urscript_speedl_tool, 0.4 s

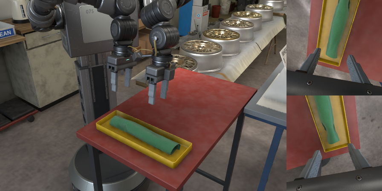R -86 455 874, -9 99 -11, -61 -14 -78, 60. L 47 455 782, -9 99 -11, 61 14 78, 60. Base. Camera 642, 0 50 87, 100 1 0

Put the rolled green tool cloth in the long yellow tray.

halt
